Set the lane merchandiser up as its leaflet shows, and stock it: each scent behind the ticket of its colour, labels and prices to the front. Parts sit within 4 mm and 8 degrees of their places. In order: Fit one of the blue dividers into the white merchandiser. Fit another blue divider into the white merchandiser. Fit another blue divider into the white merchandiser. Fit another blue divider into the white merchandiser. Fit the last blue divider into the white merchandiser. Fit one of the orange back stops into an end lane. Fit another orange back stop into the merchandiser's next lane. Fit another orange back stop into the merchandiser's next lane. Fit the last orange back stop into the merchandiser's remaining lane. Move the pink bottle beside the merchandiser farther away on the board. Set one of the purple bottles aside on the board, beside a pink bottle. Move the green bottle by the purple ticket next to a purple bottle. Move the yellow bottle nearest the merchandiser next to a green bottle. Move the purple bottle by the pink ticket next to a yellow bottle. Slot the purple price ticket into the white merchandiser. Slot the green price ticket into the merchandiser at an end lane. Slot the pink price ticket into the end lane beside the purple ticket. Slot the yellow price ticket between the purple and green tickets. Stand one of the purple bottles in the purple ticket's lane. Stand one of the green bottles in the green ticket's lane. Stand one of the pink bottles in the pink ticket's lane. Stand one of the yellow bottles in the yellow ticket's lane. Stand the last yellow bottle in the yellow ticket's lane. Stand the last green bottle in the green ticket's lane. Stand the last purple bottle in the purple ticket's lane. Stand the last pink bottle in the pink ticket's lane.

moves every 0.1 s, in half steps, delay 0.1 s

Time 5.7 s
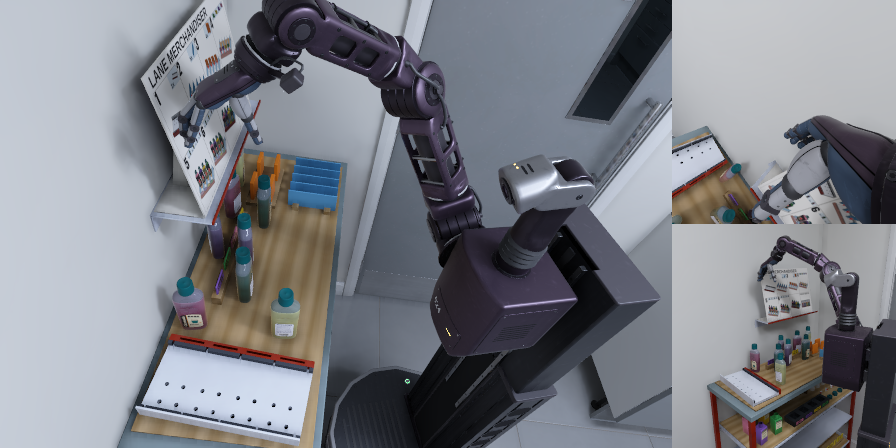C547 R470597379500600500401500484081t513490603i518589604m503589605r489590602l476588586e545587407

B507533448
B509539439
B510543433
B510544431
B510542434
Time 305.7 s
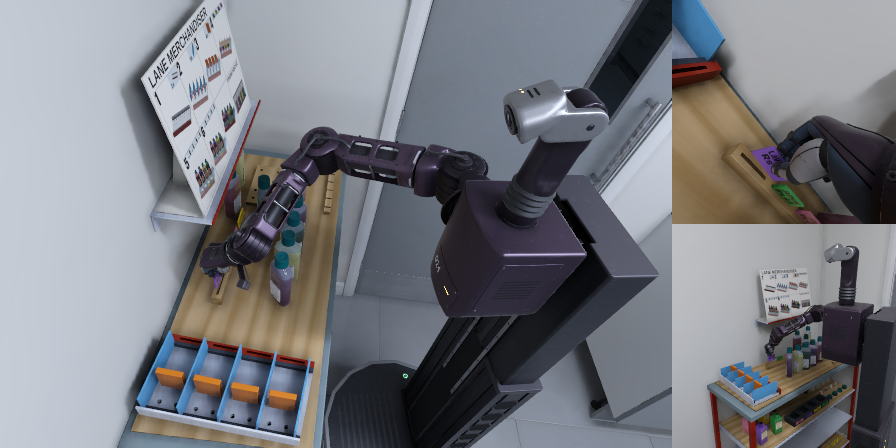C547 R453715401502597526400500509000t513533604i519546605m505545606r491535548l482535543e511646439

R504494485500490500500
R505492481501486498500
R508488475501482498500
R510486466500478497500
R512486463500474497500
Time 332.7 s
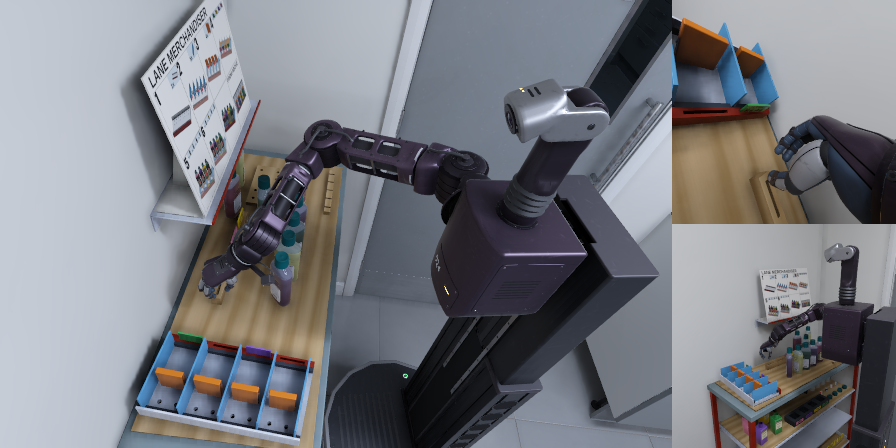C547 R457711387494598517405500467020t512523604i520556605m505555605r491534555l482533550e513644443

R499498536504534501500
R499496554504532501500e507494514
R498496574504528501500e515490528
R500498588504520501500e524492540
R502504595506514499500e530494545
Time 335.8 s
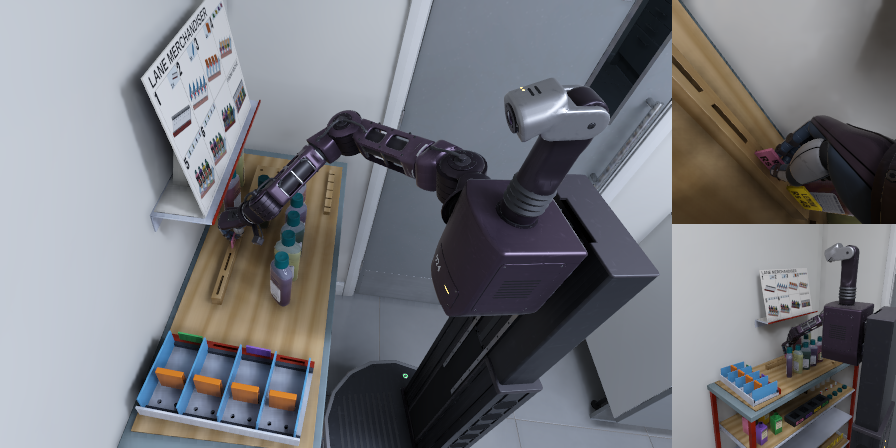C547 R456723438502597526400499510001t513531605i521544606m505545606r491534555l482533550e526647460

Rt501512495i498496497m500497497r500500497l500500498
Rt501512496m500496498l501500498
Ri499494498m500495498l501500498
Rr500500498l501501498
Rr500500498l500500498
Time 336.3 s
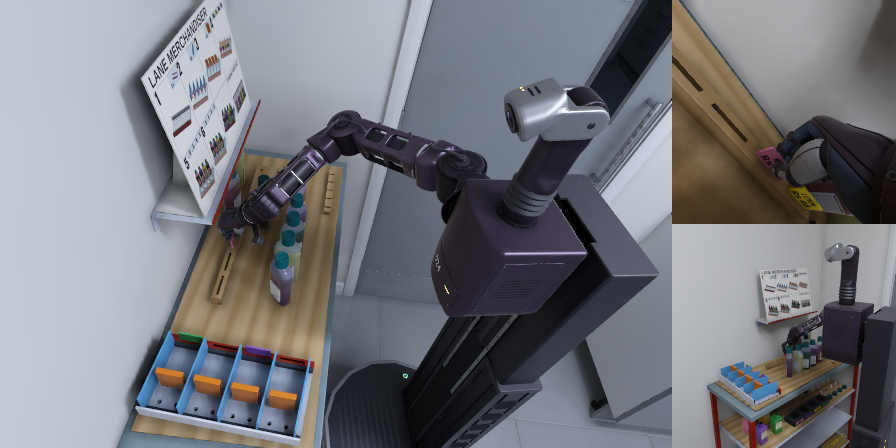C547 R457723438502597526400499510000t513533604i520545605m506546605r492534552l483533547e526647460

Rr500500498l500500498
hold
Rr500500498l500500498
R501494498
R501490498
R501484498r500501498l500501499
R501482498
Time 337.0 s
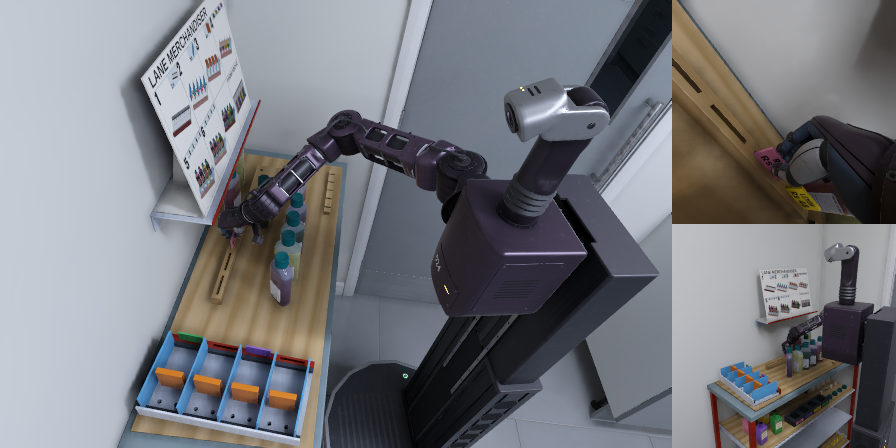C547 R456722438502597526400499510000t512533604i520545605m506545605r492534549l482533544e527646460

R501484498
R502482494
R502476488
R503474474500498500500e493484496
R503480456
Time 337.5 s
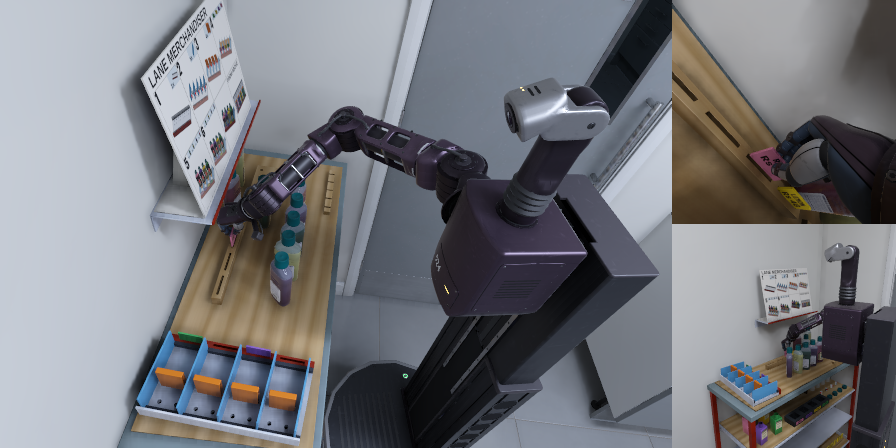C547 R456716436502597526400499509000t512533604i520545605m506545605r492535547l482534543e526643461

R503484437500496500500
R503486424500492500500
R502486416500488500500
R503486409501484498500e470498467
R505486406500478500500e468496463
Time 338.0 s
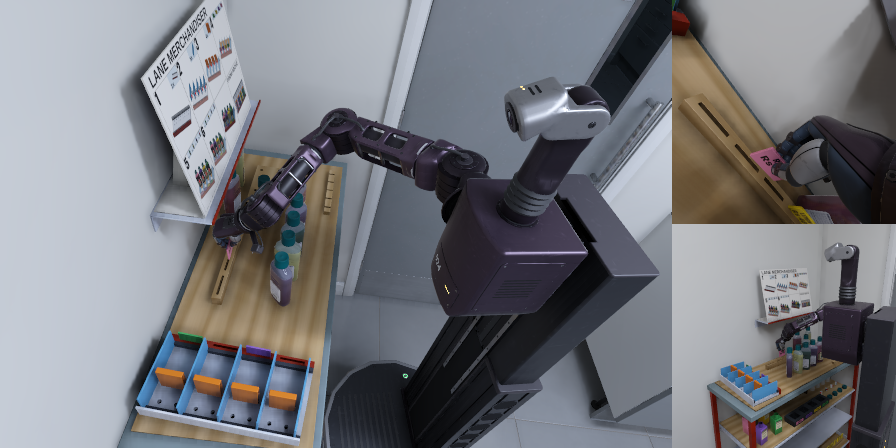C547 R457712418500597526400500502000t512533604i520545605m506545605r492535547l482534543e520643453

R507488404500476500500e472498461
R509490404500474500500e473500460
R514494408500472500500e477500462
R519494417500468500500
R526494431500466500500
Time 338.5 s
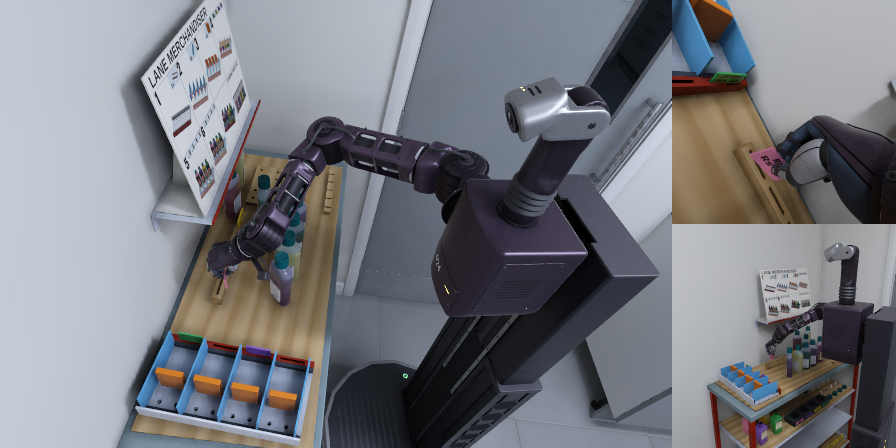C547 R459710393494596526402500478000t512533604i520545605m506545605r492535547l482534543e513643443

R536496444500466500500
R544496456500466500500
R548496464498468499500
R550498468498468499500
R550500471500466500500t502510496i499496498m499494497r500501499l500501499e504494511
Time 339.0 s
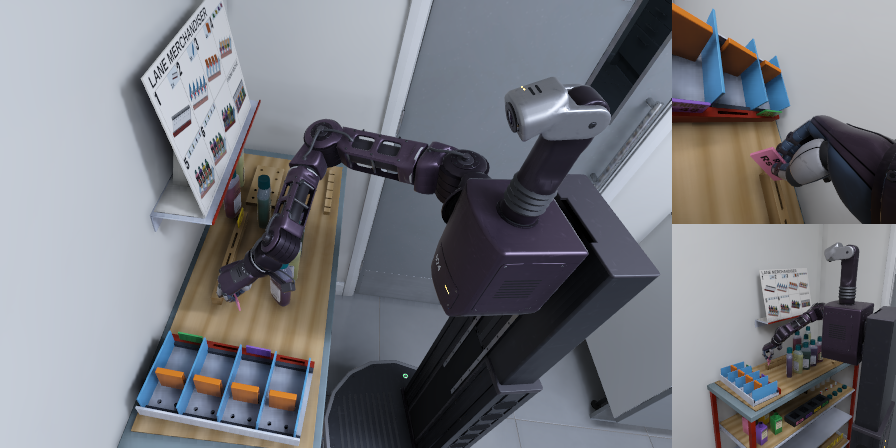C547 R469709381487597523414500449000t512533604i520545605m506545605r492535547l482534543e513643444

R550500471500466500500e502492510
R550498471500466500500e504496508
R548498470500468500500e503496505
R548498470498468499500
R551498470498466499500
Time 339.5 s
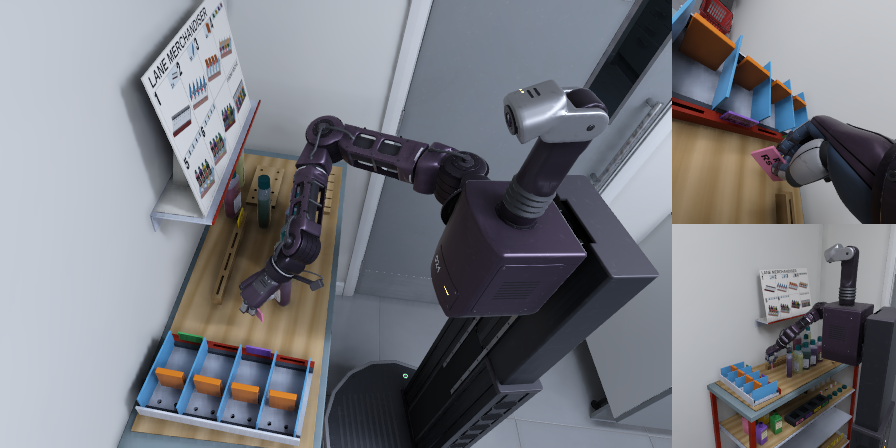C547 R481709373480596517434500425000t513533604i520545605m505545605r492536547l481535542e514642445

R548500470500466500500
R547500469500466500500
R545504465500466500500
R542506462500466500500
R538510461500468500500
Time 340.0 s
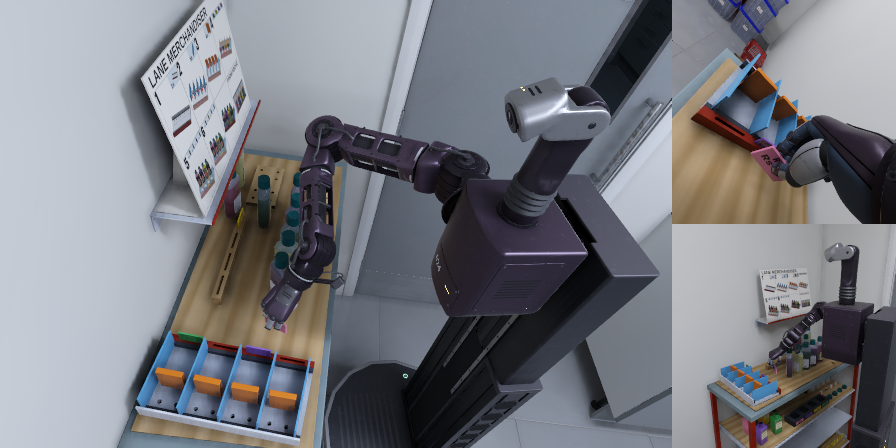C547 R493710364475596510460499408000t513533604i520545605m505545605r492536547l481535542e513642443

R531510463500470500500
R525510466498474499500e486494476
R521510471498478499500
R518510476500480500500
R515512482500486500500
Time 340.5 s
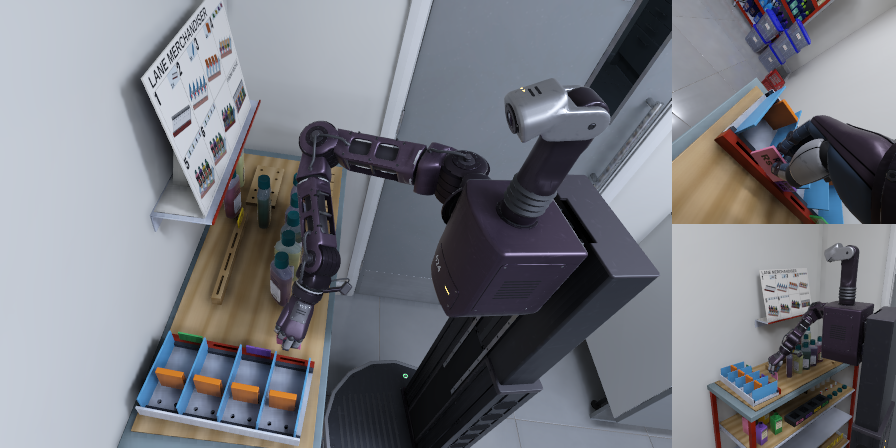C547 R500713356474597503484499401000t513533604i520545605m505545605r492536547l481535542e509642437

R510514485500490500500
R506518489
R504518493500498500500
R502514494
R501510496
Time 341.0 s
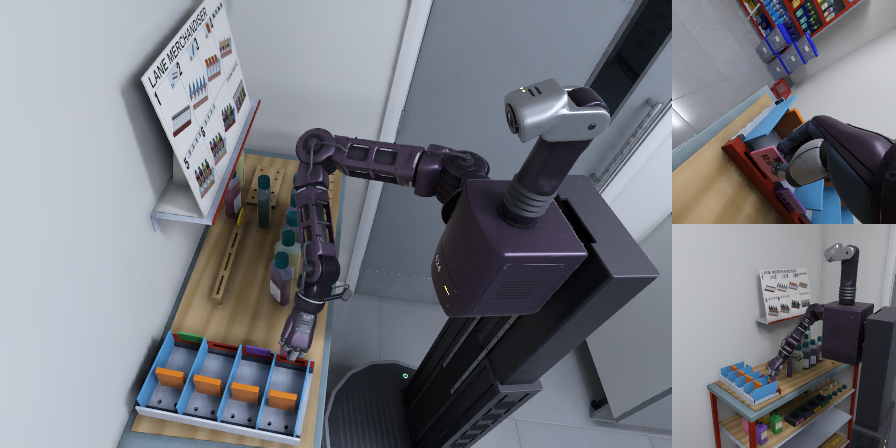C547 R502717353474597501490499400000t513533604i520545605m505545605r492536547l481535542e509645435

hold
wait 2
R501500498
R501502498
R503506497497500500500
R503508497496502502500
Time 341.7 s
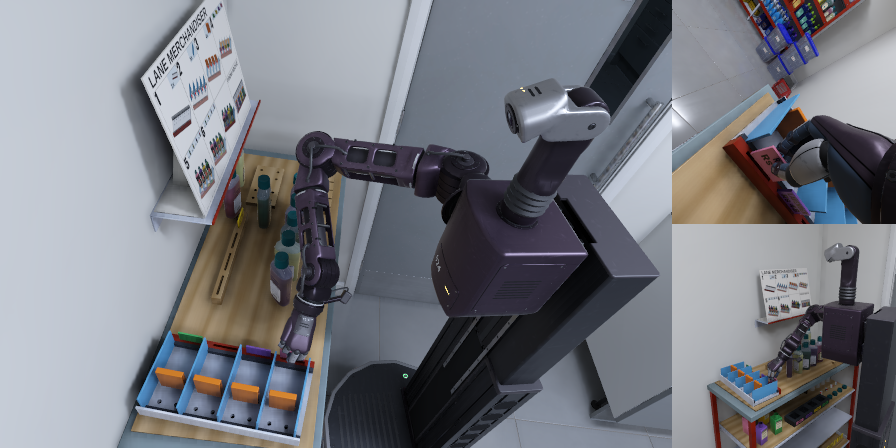C547 R502718353474597501490499400000t513533604i520545605m505545605r492536547l481535542e509646435

R501506498497502500500t500509497
R501504498
hold
hold
hold
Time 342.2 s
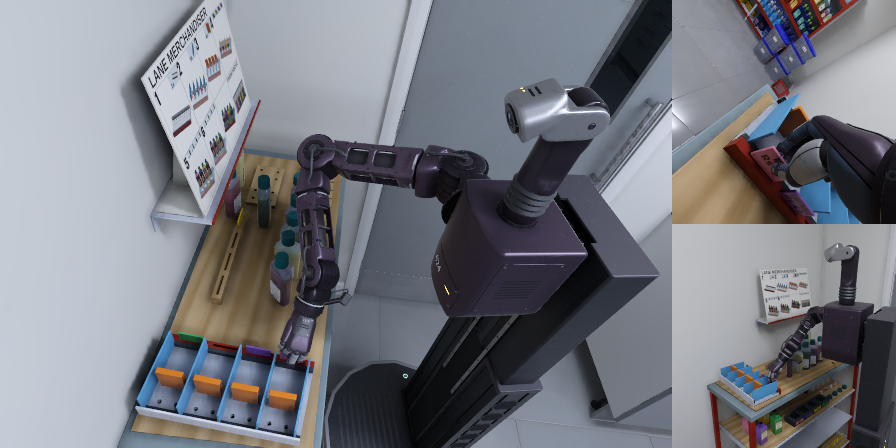C547 R502720352474597500490497401000t513533604i520545605m505545605r492536547l481535542e510648435

R504500498499502502500
hold
R504502498
R503504497
R503506497
R501506498
